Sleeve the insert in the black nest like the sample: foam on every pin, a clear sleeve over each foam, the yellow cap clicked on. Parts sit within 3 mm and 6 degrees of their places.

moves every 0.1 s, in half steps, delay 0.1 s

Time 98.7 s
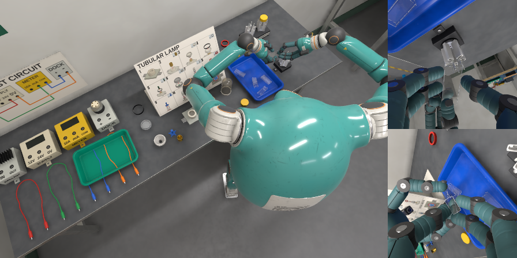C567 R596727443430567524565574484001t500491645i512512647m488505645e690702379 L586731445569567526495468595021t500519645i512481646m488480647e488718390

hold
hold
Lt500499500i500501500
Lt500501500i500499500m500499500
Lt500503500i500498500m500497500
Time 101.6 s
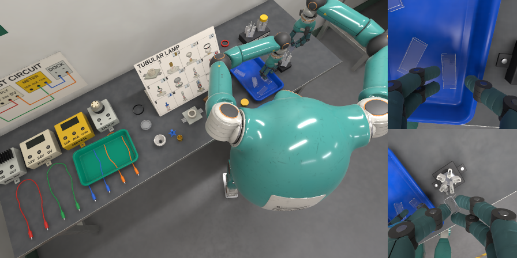C567 R613721453503600502600497503001t500490646i512512647m488505645e666675402 L586756434500600499583501556031t500525645i512477647m488476647e518698405

hold
L500502500
R503508492504504500500 L494508499500494500500
R506516482508508499500 L488516497500490500500
R506520479510510499500 L488526497502492500500
R506518479508510501500 L492534499502494500500
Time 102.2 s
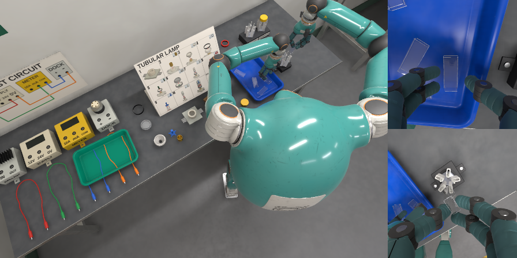C567 R614723452504600505600496500001t500490646i512512647m488505645e669676401 L585758434500600499580501559031t500525645i512477647m488476647e516699404

R505510486504506500500 L496530500
L500522500
L500512500
L500506500
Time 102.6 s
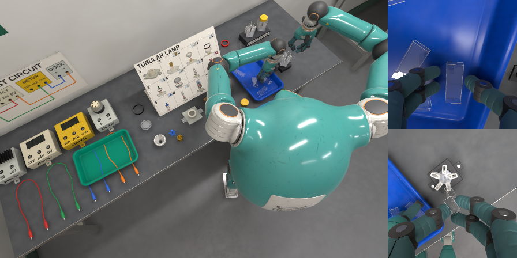C567 R615726449504600509600496495001t500490646i512512647m488505645e672678399 L584764433500600500579500562031t500525645i512477647m488476647e516702403

L500502500
hold
hold
R498502502500510502500
R496504502500520502500
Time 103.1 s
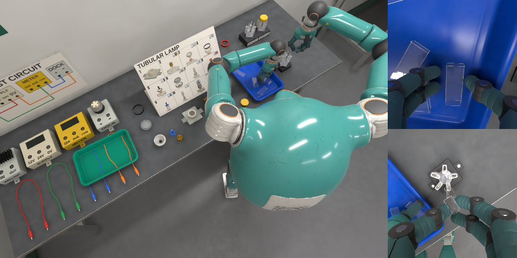C567 R615726449504600509600496495001t500490646i512512647m488505645e672678399 L584765433500600500579500562031t500525645i512477646m488476646e516702403

R496504502500528502500
R496504502500534502500
R496506502500536502500
R496508500498534502500
